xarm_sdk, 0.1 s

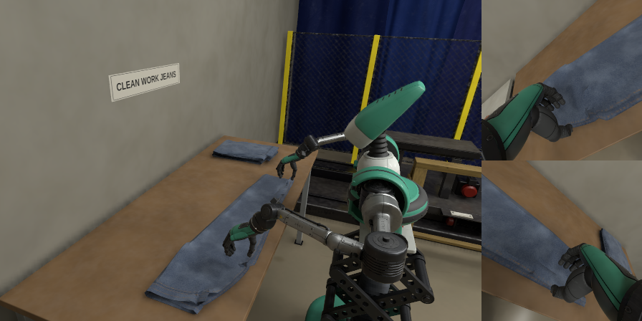R 445 -278 902, 0 0 -100, 100 -6 0, 44, tips 15 17 125, 21 76 125, 4 77 126, -13 77 122, -28 79 109. L 458 371 902, 0 -2 -100, -100 2 0, 44, tips 15 -18 125, 21 -76 126, 4 -76 126, -13 -77 122, -28 -79 109. Base. Camera 176 1234 1620, 30 -87 -39, -94 -34 4
right.set_servo_cartesian([444.5, -278.4, 902.2, -179.8, -0.2, 86.6])
right.set_gripper_position(392)
right.move_thumb(14.6, 17.1, 124.5)
right.move_index(20.8, 76.2, 125.4)
right.move_middle(4.1, 76.5, 125.6)
right.move_ring(-12.6, 76.6, 121.6)
right.move_little(-27.6, 78.5, 109.3)
left.set_servo_cartesian([458.0, 371.0, 902.4, 179.8, -1.1, -91.0])
left.set_gripper_position(386)
left.move_thumb(14.9, -17.5, 124.6)
left.move_index(21.0, -76.1, 125.5)
left.move_middle(4.0, -76.0, 125.6)
left.move_ring(-12.8, -76.8, 121.9)
left.move_little(-27.5, -79.1, 109.0)
base.move(0.0, 0.0, 0.0)

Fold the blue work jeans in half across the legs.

right.set_servo_cartesian([443.9, -280.3, 901.9, -179.8, -0.4, 86.6])
right.set_gripper_position(393)
right.move_thumb(14.7, 16.9, 124.5)
right.move_index(20.7, 76.3, 125.4)
right.move_middle(4.1, 76.6, 125.6)
right.move_ring(-12.5, 76.6, 121.6)
right.move_little(-27.5, 78.7, 109.3)
left.set_servo_cartesian([457.4, 369.2, 903.6, 179.9, -0.9, -91.0])
left.set_gripper_position(385)
left.move_middle(4.0, -75.9, 125.5)
left.move_ring(-12.7, -76.1, 121.9)
left.move_little(-27.4, -78.7, 108.7)
base.move(-3.0, -13.8, 0.9)
